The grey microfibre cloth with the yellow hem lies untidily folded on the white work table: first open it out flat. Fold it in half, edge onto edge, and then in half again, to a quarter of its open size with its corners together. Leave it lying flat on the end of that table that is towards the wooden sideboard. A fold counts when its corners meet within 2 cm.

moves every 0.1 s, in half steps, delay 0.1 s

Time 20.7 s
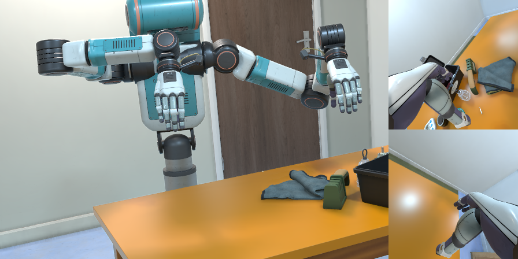C511 R483566607500600500503500400093t515490622i521603619m504605623r487605619l472601598e400519641 L596572641500600500497500600093t515510622i521397619m504395623r487394619l472398598e599574730

hold
L495504503498502500500t500496500i500503501m500504500r500504500l500503501
L489512506492502500500t500493500i500506502m500507500r500507500l500505503
L477524509485504501500t500490500i500509503m500510500r500510500l500507504
R500498502 L464536515479508502500t500489500i500510503m500511500r500511500l500506503
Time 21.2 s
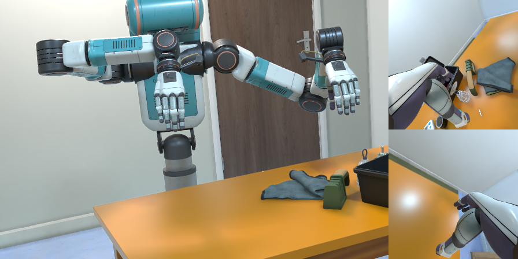C511 R483566607500600500503500400093t515490622i521603619m504605623r487605619l472601598e400519641 L594574642500600496498504600090t515505622i521400620m504400623r488400620l472402600e597577731

L457546517473510502500t500489500i500511502m500511500r500511500l500506502
L453550516471510504500t500489500i500511501m500511500r500511500l500506502
L453552518471510504500t500490500i500511501m500511500r500511500l500506502
L453552518469510503500t500493500i500510500m500512500r500511500l500503501
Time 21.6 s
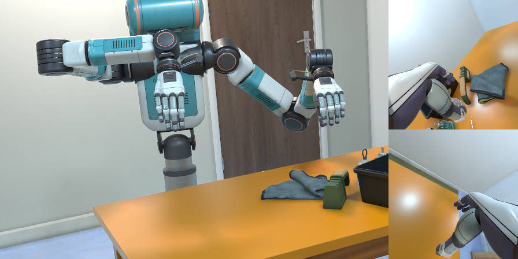C511 R483566607500600500503500400093t515490622i521603619m504605623r487605619l472601598e400519641 L586583644497598478505522597066t515493622i521412623m504412623r488412620l472409603e583594740

L451552518469512503500t500494500i500511500m500512500r500511500l500503501
L451552518471512502500t500495500i500505500m500505500r500505500l500503501
L455552517471510502500t500494500i500504500m500504500r500505500
L458552515473508502500t500493500i500502500l501503501
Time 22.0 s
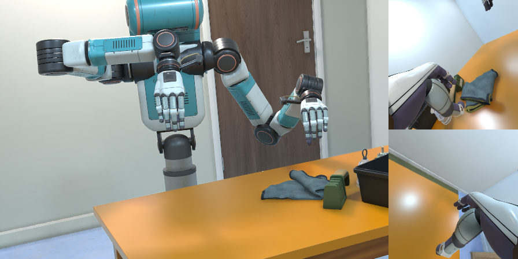C511 R483566607500600500503500400093t515490622i521603619m504605623r487605619l472601598e400519641 L574596648492588454513547587044t515484622i521424623m504425623r488424620l472414605e560607752

L465552511477506503500t500499499i500504499m500503499l501505502e432502550
L474550505483504502500t501486496i500512498m500506498l500508502e465488550
L483548502487504501500t500502500i500501500m500501500l500496499e485484540
L488544497491502502500t500500501m500499501l500496499e496486530
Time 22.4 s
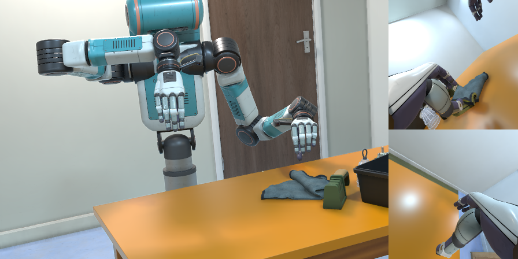C511 R483566607500600500503500400093t515490622i521603619m504605623r487605619l472601598e400519641 L567607649489580440515561578030t516475620i521432622m504429622r488427620l472420607e544609763

L490536498493500503500t500495500i500499501m500500501l500499500e502488521
L494524499t500500501i500497500m500498500l500507502e505490513
L498512500i500498500m500499500l500508502e507494508
L500504500l500506501e503496503
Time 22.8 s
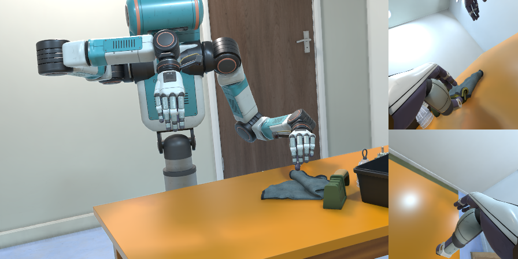C511 R483566607500600500503500400093t515490622i521603619m504605623r487605619l472601598e400519641 L565614648488577437515564575031t516475622i521429623m504428623r488427620l472420607e543606768

hold
hold
hold
L498502498
L499504496
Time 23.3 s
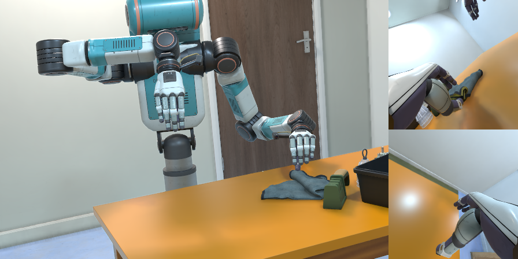C511 R483566607500600500503500400093t515490622i521603619m504605623r487605619l472601598e400518641 L565614648488577437515564576035t515477622i521427623m504427623r488427620l472424607e544606768

L497508493
L496510489
L497508485
L497504485
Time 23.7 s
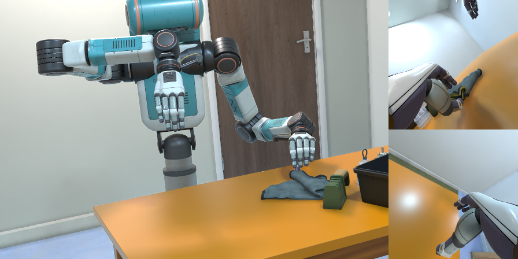C511 R483566607500600500503500400093t515490622i521603619m504605623r487605619l472601598e400518641 L565616647488577437515564576035t515477622i521427623m504427623r488427620l472424607e544607767

L495500485
L497498487
L498496489
L497496493
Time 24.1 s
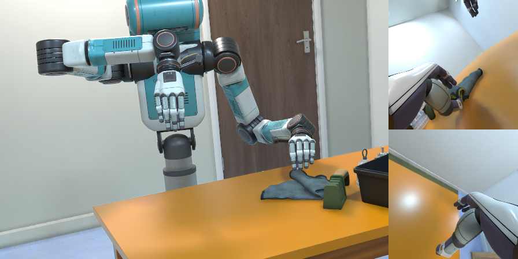C511 R483566607500600500503500400093t515490622i521603619m504605623r487605619l472601598e400518641 L564617643488577437515564576035t515477622i521427623m504427623r488427620l472424607e545608764

L498498498
hold
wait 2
L501500504
L502500509
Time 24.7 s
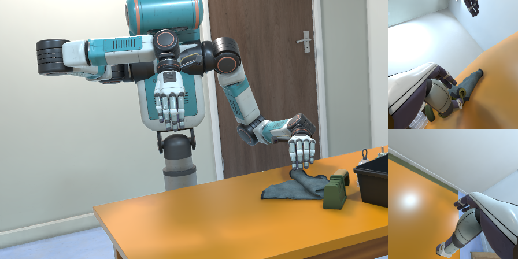C511 R483566607500600500503500400093t515490622i521603619m504605623r487605619l472601598e400518641 L564616642488577437515564576035t515477622i521427623m504427623r488427620l472424607e545608763

L502500511
L502502511
L502504511
L502504509
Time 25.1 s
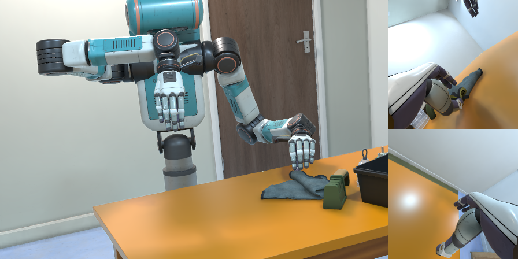C511 R483566607500600500503500400093t515490622i521603619m504605623r487605619l472601598e400518641 L564617644488577437515564576035t515477622i521427623m504427623r488427620l472424607e544608765

L501502506
hold
L500500500
hold
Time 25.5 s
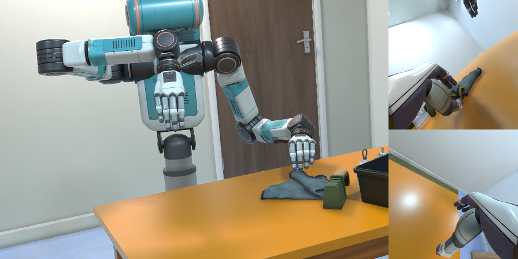C511 R483566607500600500503500400093t515490622i521603619m504605623r487605619l472601598e400518641 L564617646488577437515564576035t515477622i521427623m504427623r488427620l472424607e544607766

hold
L502498500498506500500
L504498501498512500500
L508496502500520500500
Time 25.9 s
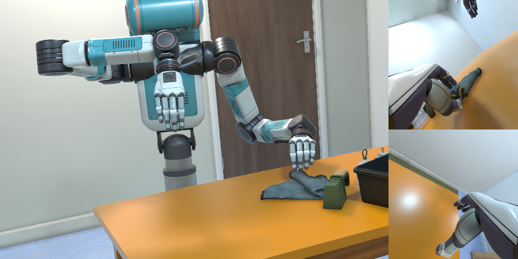C511 R483566607500600500503500400093t515490622i521603619m504605623r487605619l472601598e400518640 L565618645487577437516564575035t515477622i521427623m504427623r488427620l472424607e545607766

L510494494500530500500
L509494488500534500500
L507494487500534500500
L505496487500534500500
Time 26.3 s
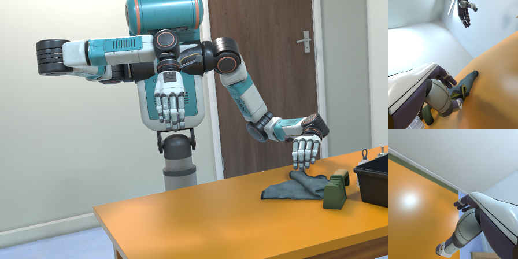C511 R484566607500600500503500400093t515490622i521603619m504605623r487605619l472601598e400518640 L566617644474577441531564570035t515477622i521427623m504427623r488427620l472424607e555606761

L503496486500532500500
L499498485500524500500
L496498489500516500500
L492498490
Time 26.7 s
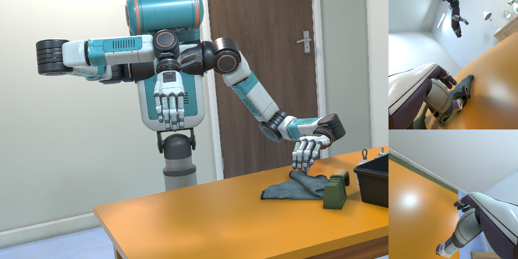C511 R483566607500600500503500400093t515490622i521603619m504605623r487605619l472601598e399518641 L566616641461576448546564561035t515477622i521427623m504427623r488427620l472424607e566604752

L490500490
R500500502 L492502492
L495500497
hold
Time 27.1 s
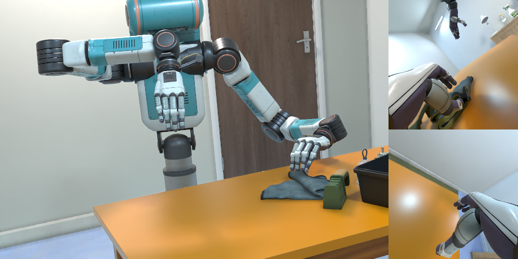C511 R484566607500600500503500400093t515490622i521603619m504605623r487605619l472601598e400518641 L564616639460577450548564559035t515477622i521427623m504427623r488427620l472424607e567604749

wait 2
L500498500t500496499i500502500m500503500r500504500l500507500
L500496500t500494499i500503500m500505500r500506500l500508500
R500498500 L500492500t500494500i500504500m500505500r500506500l500508500
L500488500i500503500m500505500r500506500l500506500
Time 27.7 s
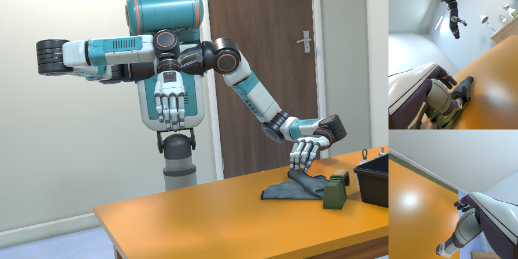C511 R483566607500600500503500400093t515490622i521603619m504605623r487605619l472601598e400519641 L564616639460576450548564559031t515475622i521428623m504429623r488430620l472429608e567604749

L500488500t500497500i500504500m500505500r500506500l500506500
L500490500t500496500i500504500m500505500r500506500
L500492502t500495500i500504500m500505500r500506500l500504500
L500494502i500504500m500505500r500506500l500503500
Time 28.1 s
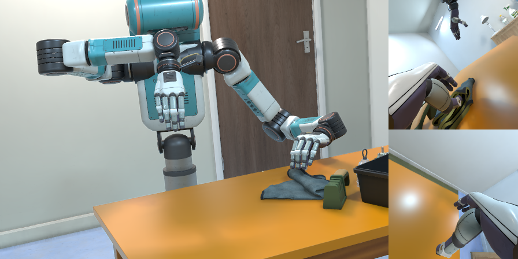C511 R484566607500600500503500400093t515490622i521603619m504605623r487605619l472601598e400518641 L564614639460576450548564559021t515470622i521433623m504436623r488437620l472437607e568604749

L500496500t499495500i500504500m500505500r500506500l500503500
Lt499495500i500504500m500505500r500506500l500503500
Lt500495500i500505499m500505500r500506500l500503500
Lt500495500i500505499m500505500r500506500l500503500
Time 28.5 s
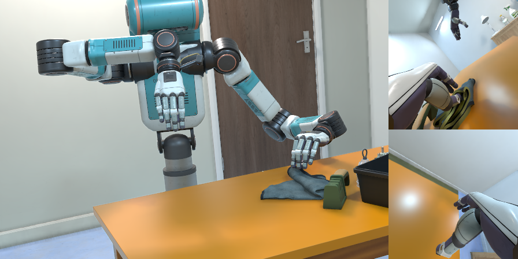C511 R484566607500600500503500400093t515490622i521603619m504605623r487605619l472601598e400518641 L564613639460576450548564559010t515465622i521438623m504442623r488444620l472440608e568604749

Lt500495500i500504499m500505500r500506500l500503500
Lt500495500i500501500m500505500l500504499
Lt500495500i500503500m500505500l500504499
Lt500494499m500506499l500504499
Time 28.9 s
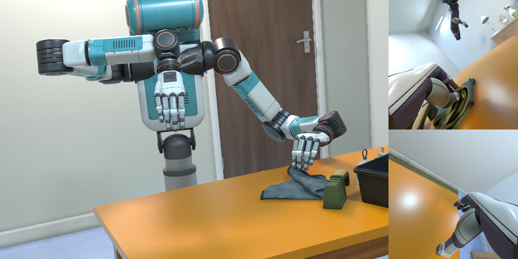C511 R484566607500600500503500400093t515490622i521603619m504605623r487605619l472601598e400518640 L564613639460576450548564559000t515460623i521443622m504447623r487451620l472444607e568604749

Lt500493499i500504499l500499500
Lt500494499i500505499
Lt500497499m500503499
Lt500497498i500505498
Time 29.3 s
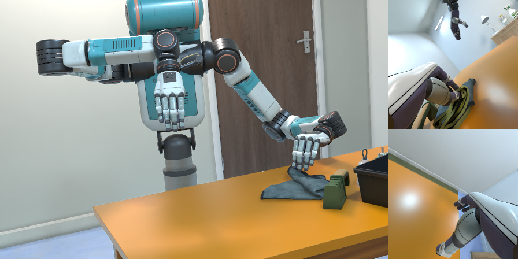C511 R483566607500600500503500400093t515490622i521603619m504605623r487605619l472601598e399518641 L564613638460576450548564559000t515459624i521445621m504448624r488452620l472446607e568604749

hold
Ll500499501
L503498505i499495502
L505498507t500496499i499494502l500500501
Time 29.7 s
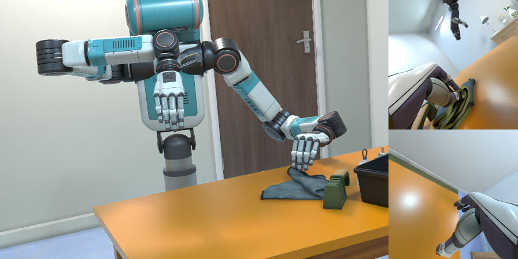C511 R483566607500600500503500400093t515490622i521603619m504605623r487605619l472601598e399518641 L564613638460577450548564559000t515461623i522446621m503449624r488452620l473445607e568604749

Ll500503500
Li500501500l500505499
L498498500i500504499l500505499
L498498500
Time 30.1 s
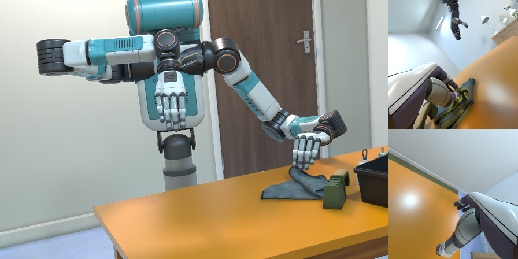C511 R484566607500600500503500400093t515490622i521603619m504605623r487605619l472601598e400518641 L565613640460576450548564560000t515460623i521441622m503449624r488452620l472447607e568604750

Li500504499
R500500502t500502500i500498501m500498500r500498500l500499501 L500498500l500501500
R491502502500502498500t500505500i500495502m500494500r500495500l500496502 L498488498502498498500
R482506500499504494500t500509500i500492502m500491500r500491500l500494503 L495472495505498497500i500504499
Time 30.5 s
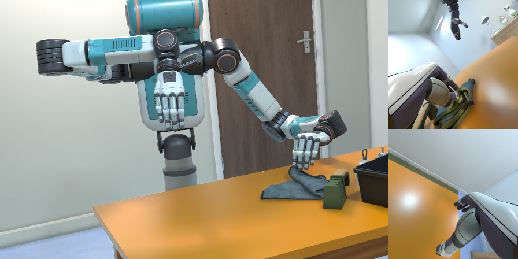C511 R483566607500600500503500400093t515491622i521603619m504605623r487605620l472601599e399518641 L564613639460576450548564559000t515460623i521445621m503449624r488452620l472450606e568604749

R467512499498508489500t500510500i500491503m500489500r500490500l500492504 L492452492507496495500i500504499
R457516499499510487500t500511500i500490502m500489500r500489500 L490438490508494493500i500504499
R451516499499512485500t500511500m500489500r500489500l501495502 L488428487508492493500i500505499
R449518499499514485500t500511500i500492501m500489500r500489500l501494502 L489424485510492494500
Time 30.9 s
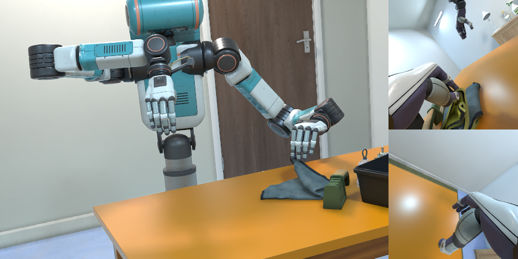C511 R477569607507600499498499400076t515501622i521593622m504593623r488594620l472593603e391522643 L563603637464580452548560564000t515460624i521446621m503449624r488452620l472450606e574600749

R449518499499512485500t500509500i500491501m500489500r500489500l501492503 L487424485510492492500
R453518498499512485500t500507500i500490500m500489500r500489500 L483424482510492492500t501487495i499505498m501506497
R456516496499512485500t500505500i500489500m500495500r500496500l500494502 L473428472511488494500t503472486i498513495m501510495
R462516498499512487500t500505500i500497500m500496500r500496500l500493502 L461432463511484496500t506460475i498520491m502514493
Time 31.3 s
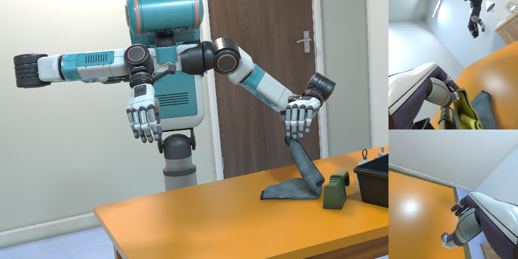C511 R466573606518598497488499401053t515513622i521582623m504579623r488580620l473586605e379527649 L560587634472586457548551571000t515461624i522446621m503449624r488452620l472450606e585591744

R466516497498512489500t500505500i500497500m500498500l500496501 L450434456511480496500t507458472i498522489m502514492
R470514496498512489500t500499500i500497500m500497500l500495501 L445436451511480496500
R474512496496510489500t501513497i500488499m500494499 L449444454511482496500
R476510497496508489500t500499500i500499500m500500499 L454450459509482498500e545396424
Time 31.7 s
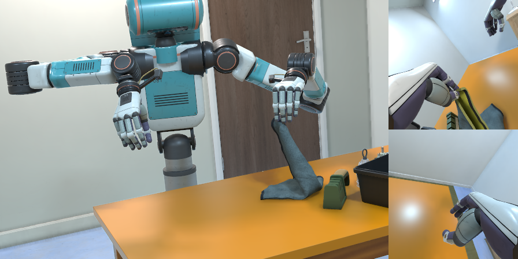C511 R459576605527596494478500402042t515518622i521576623m504575623r488576620l472580607e371532654 L550573625481591462539542582000t515458623i522447621m504451624r488452620l472450606e598576729

R480510498498508491500t500501500m500501500 L459456464507484497500m501514492e539382435
R484506499499506494500 L471464473506488499500e522406447
R488506499499504496500 L480472479504490499500e497474446
R488506499499504496500 L478474479504490499500e484526435
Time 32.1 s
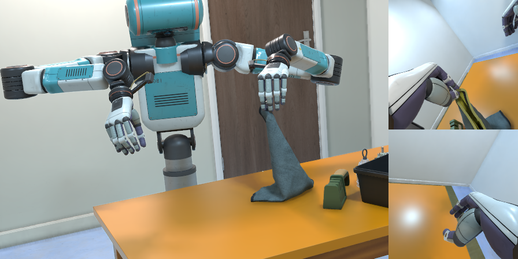C511 R455578604533594490473499404039t515520622i521575623m504575623r488576620l472577607e366534658 L542563617488593466530536588000t515458623i522447621m504451624r488452620l472450606e606553715

R488506499499504496500 L474474478504492499500
R484506497497506493500 L468470470506488499500
R480510498498510491500 L456460458509482498500
R478514497496510489500 L444458447507478497500
